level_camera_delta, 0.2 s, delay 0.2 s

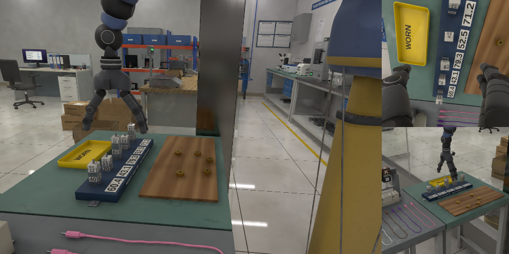R -233 232 713, 0 100 0, 100 0 0, 152, tips 0 -92 177, 15 90 178, -15 90 178. Base. Camera 373, 1 31 95, 100 -3 0

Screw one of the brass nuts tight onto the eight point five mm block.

R527488510500473500471t500518500i500479500m500479500 B500500500
